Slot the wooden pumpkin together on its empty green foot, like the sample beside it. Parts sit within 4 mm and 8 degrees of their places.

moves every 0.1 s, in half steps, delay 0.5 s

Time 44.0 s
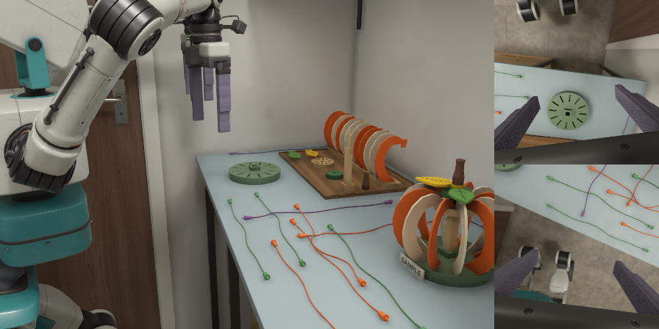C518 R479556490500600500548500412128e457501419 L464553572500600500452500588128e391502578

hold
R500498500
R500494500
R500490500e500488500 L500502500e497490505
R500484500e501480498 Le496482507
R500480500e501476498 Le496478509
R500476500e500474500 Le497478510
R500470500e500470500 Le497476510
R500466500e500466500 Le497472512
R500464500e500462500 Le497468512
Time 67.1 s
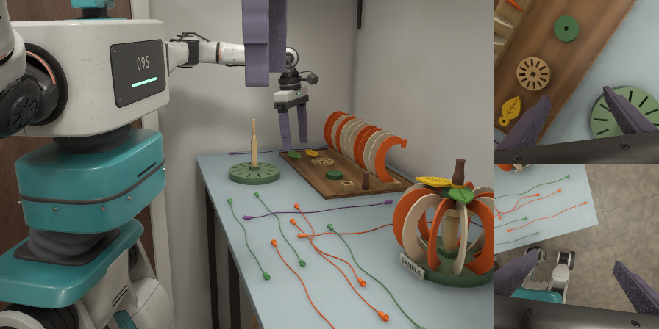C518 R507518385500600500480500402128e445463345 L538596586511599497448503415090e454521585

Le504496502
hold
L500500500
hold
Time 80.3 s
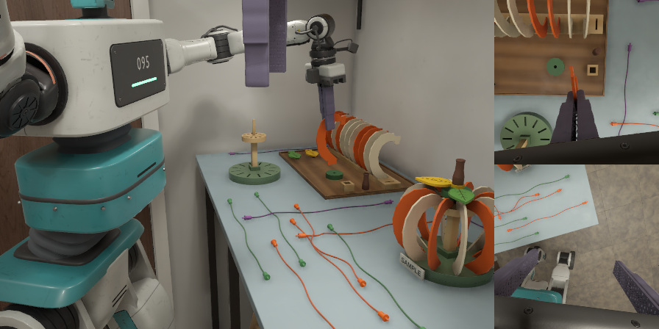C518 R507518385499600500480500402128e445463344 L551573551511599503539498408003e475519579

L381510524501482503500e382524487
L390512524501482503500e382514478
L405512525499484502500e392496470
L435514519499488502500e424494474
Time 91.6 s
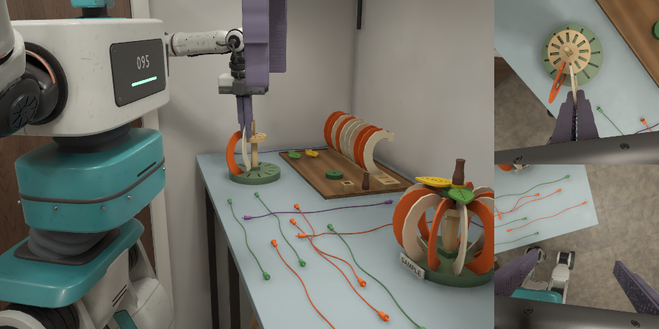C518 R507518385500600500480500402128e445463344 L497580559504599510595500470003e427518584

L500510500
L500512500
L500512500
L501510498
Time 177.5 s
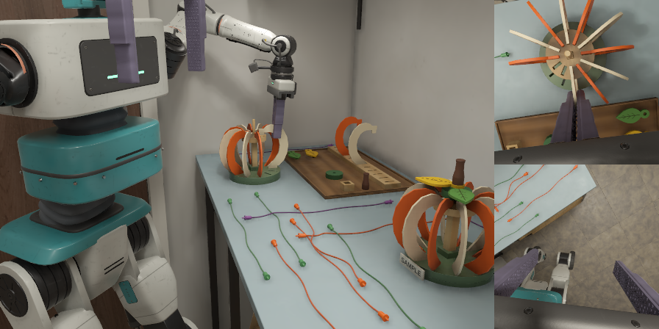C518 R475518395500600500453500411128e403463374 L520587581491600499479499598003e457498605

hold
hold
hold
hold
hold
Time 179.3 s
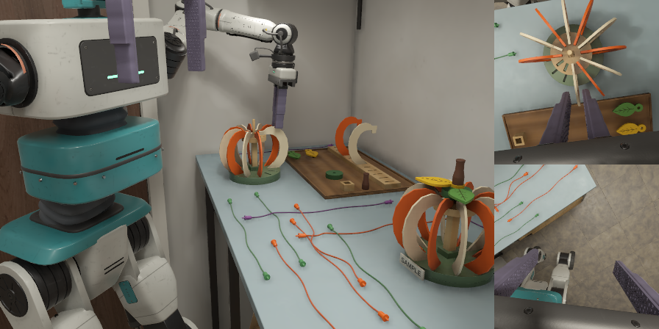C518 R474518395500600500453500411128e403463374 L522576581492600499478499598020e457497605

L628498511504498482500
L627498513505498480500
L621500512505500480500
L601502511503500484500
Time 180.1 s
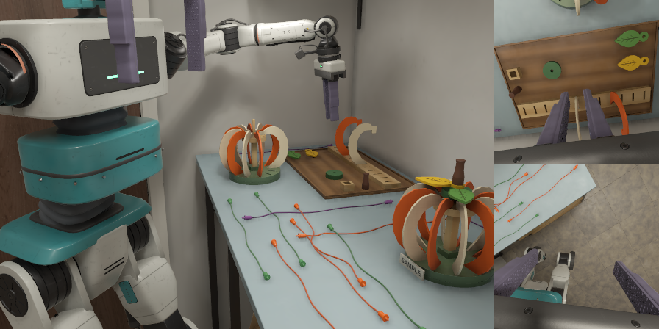C518 R475518395500600500453500411128e403463374 L566574585511599502477500597024e485516600

hold
hold
L505516503
L509532504
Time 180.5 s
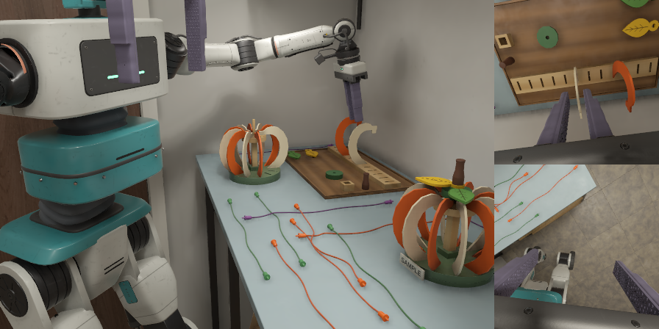C518 R475518395500600500453500411128e403463374 L582575587519598504478501597024e496526593

L511542505
L510544503
L509540500
L508534502
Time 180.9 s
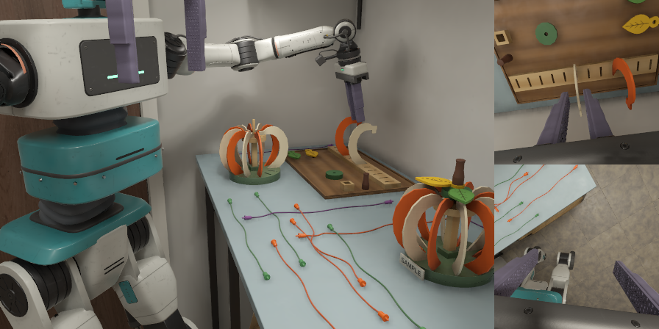C518 R475518395500600500453500411128e403463374 L583576587521598505478500597024e496526593

L504520502e500498500
hold
hold
L500498500498500499476
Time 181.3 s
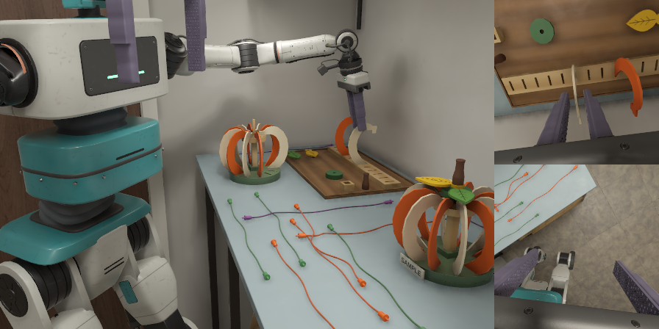C518 R475518395500600500453500411128e403463374 L584584588520598505478500597024e497528592

hold
hold
hold
hold
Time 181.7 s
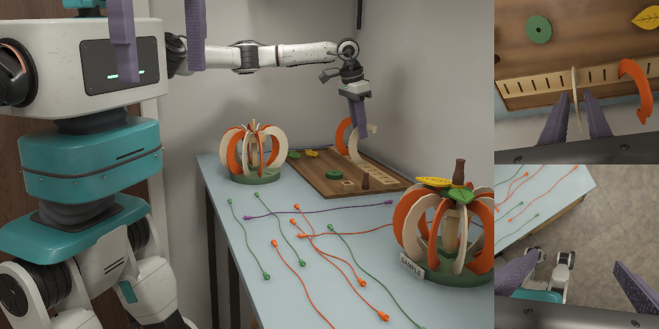C518 R475518395500600500453500411128e403463374 L585589588520598505478500597024e497528592

hold
hold
hold
L500486500
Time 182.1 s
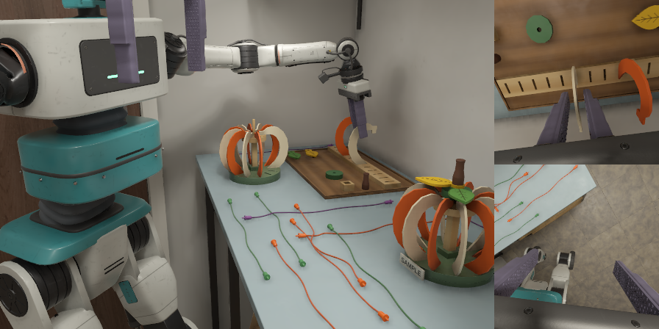C518 R475518395500600500453500411128e403463374 L585588588521598504478501597010e497528592

L500472500
L498464499500496500500
L493466496499490502500
L479468492498478504500
L460474487496464505500
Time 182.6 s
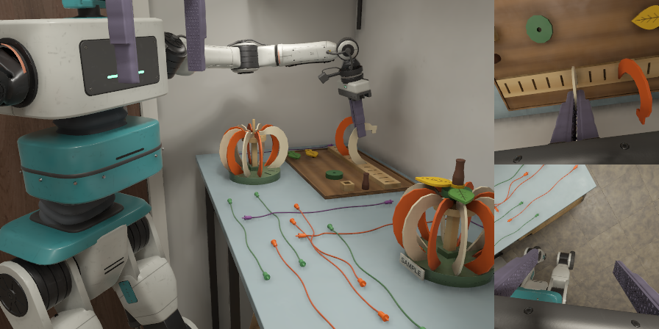C518 R475518395500600500453500411128e403463374 L585588588521598504478501597003e497528592

L432484476493442505500
L406492465491424509500
L389496459491410509500
L380498455493404510500
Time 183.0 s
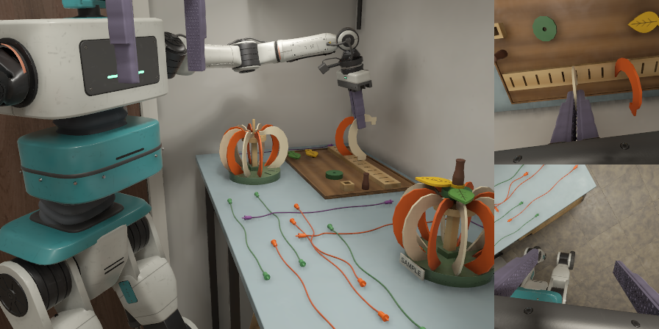C518 R475518395500600500453500411128e403463374 L583580587519598505469501595003e497526592

L378500454496402509500
L378498454498400508500e455464516
L380498455501400507500
L381500456504402506500
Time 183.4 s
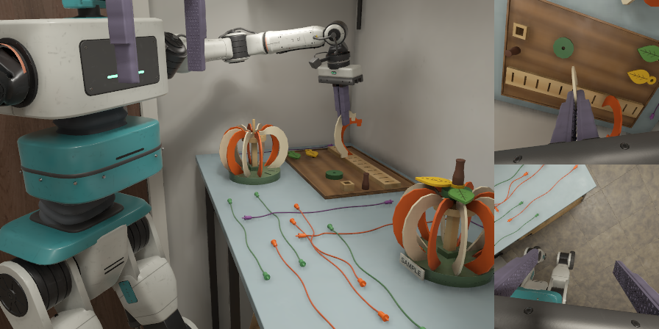C518 R475518395500600500453500411128e403463374 L565577580512599509425503566003e486517599

L383504461508406506500
L393508468509414504500
L424514478507434504500
L456516490505458503500
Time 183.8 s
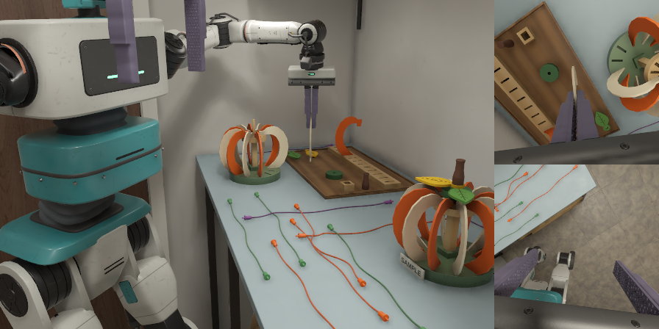C518 R475518395500600500453500411128e404463374 L542577572501599512400500507003e478509602

L482512496504478502500
hold
hold
hold
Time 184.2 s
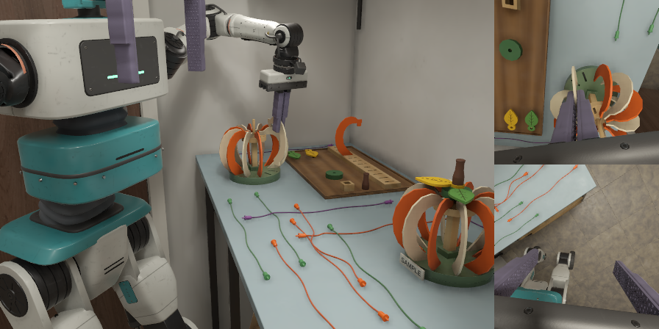C518 R474518395500600500453500411128e403463374 L517578564489598515420500440003e469501604

L499502502
L498506504
L497508505
L499510506
L499510506
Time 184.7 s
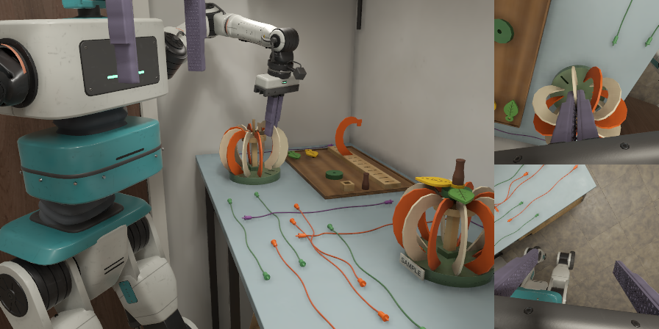C518 R475518395500600500453500411128e403463374 L514580564486598516426501433003e469501604

L499510502
L498512499
L500512500
L500510500
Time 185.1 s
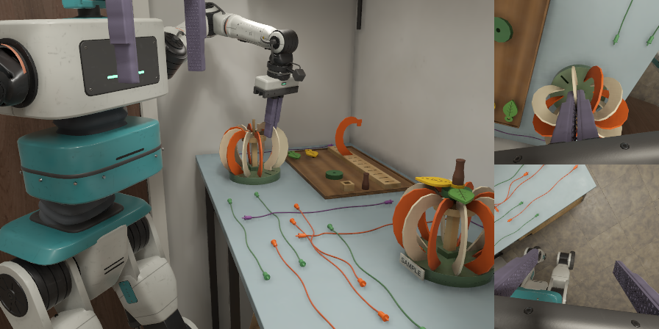C518 R475518395500600500453500411128e403463374 L514581565487598516426501433003e469501604

L500510500
L500512500
L501512498
L501512498
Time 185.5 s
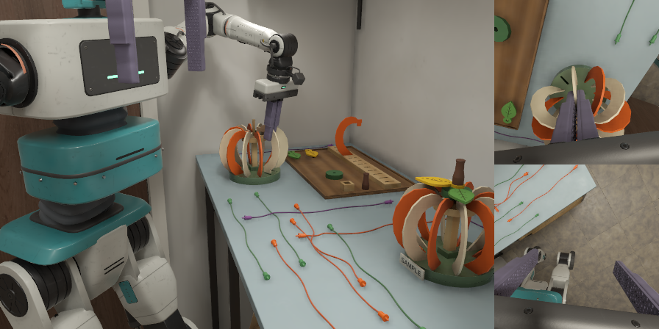C518 R475518395500600500453500411128e403463374 L514584565486598516426501433003e469500604

L500510500
L500506500
hold
hold
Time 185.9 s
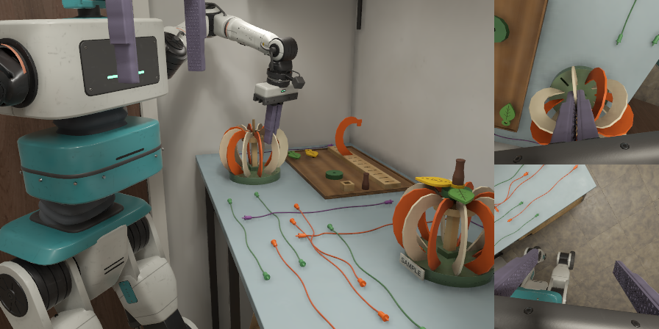C518 R475518395500600500453500411128e403463374 L514586565487598516426501433003e469501604

L500502500497500501517
hold
hold
L498502499500500500500
hold
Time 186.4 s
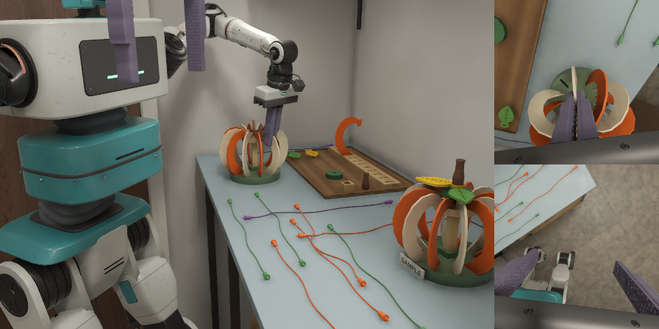C518 R474518395500600500453500411128e403463374 L514588565487598516426501433003e470501604

hold
L503486499
L507464495
L508450493
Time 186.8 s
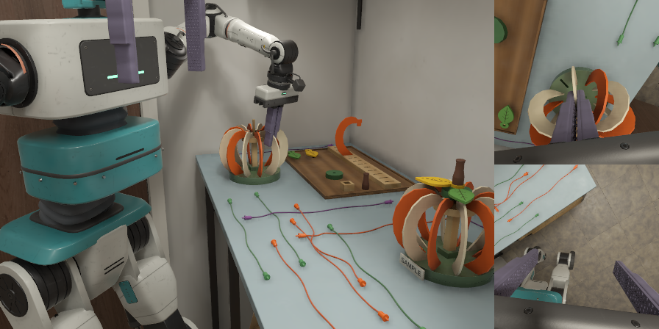C518 R475518395500600500453500411128e403463374 L514588565486598515426500433020e470501604

L508448493501498498500
L515456501500492496500
L528470516501486494500e499506502
L551484536501476489500
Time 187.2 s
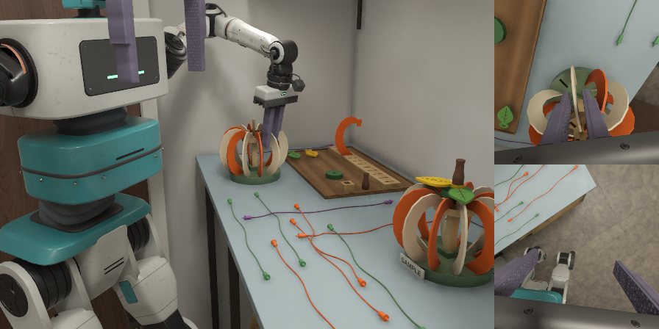C518 R475518395500600500453500411128e403463374 L514587565486598515426500433020e470501604

L576492559499464484500
L593496574499456479504
L598498581497454479500
L600502582497454479500
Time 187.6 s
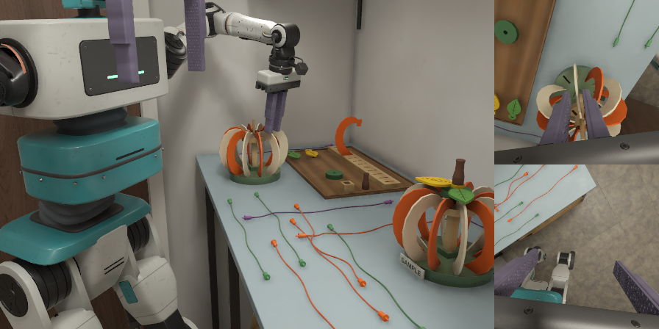C518 R474518395500600500453500411128e403463374 L517576564488598515429502430020e469501604

L600500582495454478500
L600500582494452477500
L602500583493452479500
L601500580493454479500
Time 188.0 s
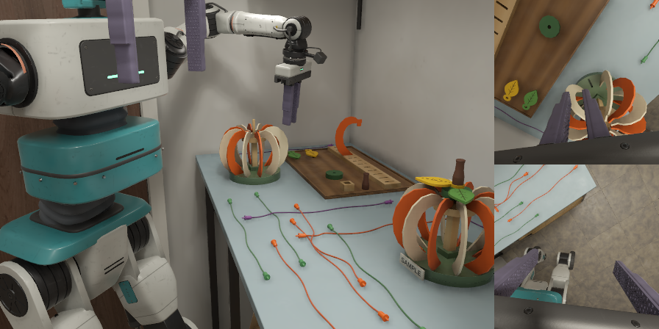C518 R474518395500600500453500411128e403463374 L534574577496599512451508413020e470502604

L598500577492456480500
L580504564493462483500
L555512542495472487500
L533510523498484490500
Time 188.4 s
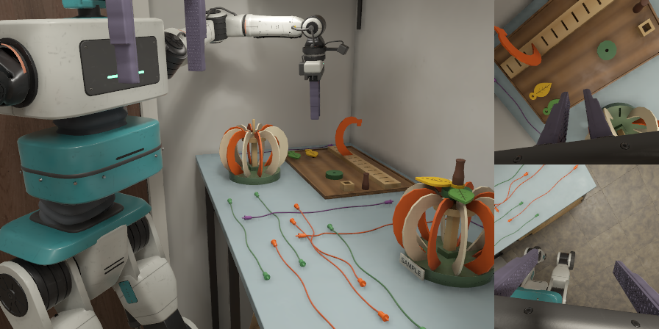C518 R475518395500600500453500411128e403463374 L553574593507600507482509402024e475506603

L515504510500494496500
hold
hold
L500500500
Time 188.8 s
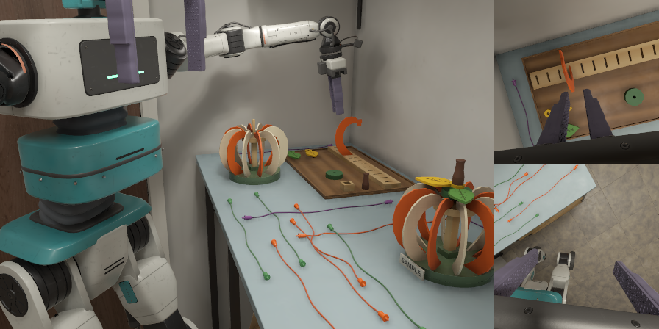C518 R475518395500600500453500411128e403463374 L573574609517598504515501401024e487517599

L502510501502500501500
L504526500
L507538499502500501500
L508544502
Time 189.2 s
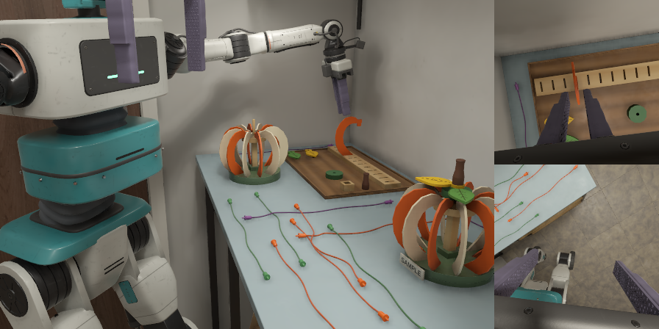C518 R475518395500600500453500411128e403463374 L577575612520598504522499403024e490520597

L508544502
L508538502
L506526501
hold
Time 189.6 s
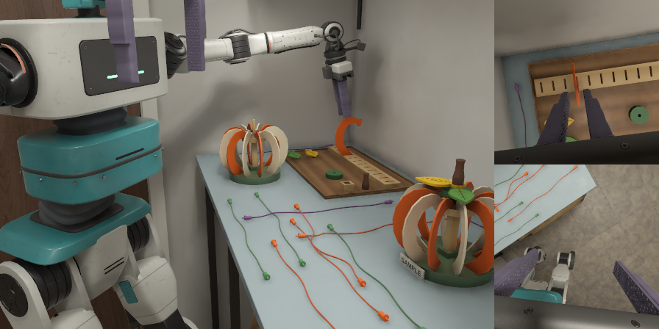C518 R475518395500600500453500411128e403463374 L578579612520598505522500403024e490521597

hold
hold
L500500500500500500476
hold
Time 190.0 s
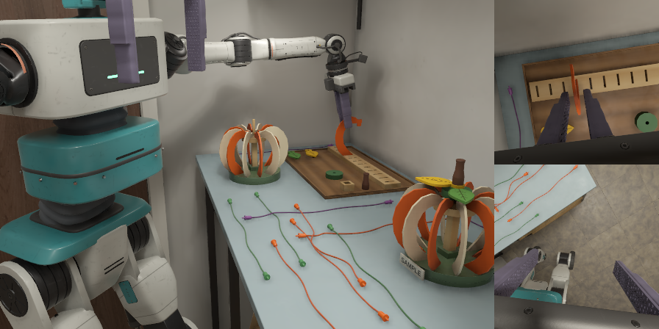C518 R475518395500600500453500411128e403463374 L579587612520598505522501402024e492523596

hold
hold
hold
hold
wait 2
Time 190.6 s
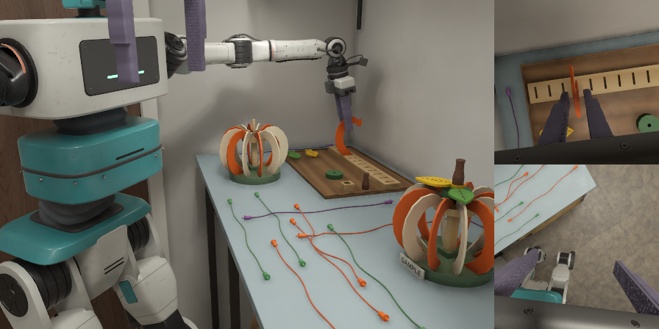C518 R475518395500600500453500411128e403463374 L580588612520598505522501402024e492524596

L500480500
L500460500502502501500
L493456496504516502500
L486466489506536505500
L468474478511562510500
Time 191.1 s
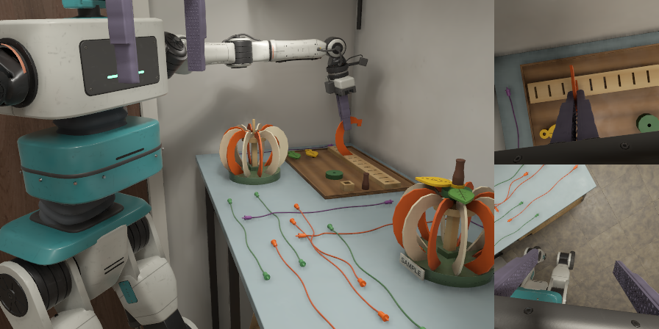C518 R475518395500600500453500411128e403463374 L580588612520598505522501402003e492524596

L455480465514584513500
L446490460514596516500
L443498457512598517500e470470516
L443502457509598518500
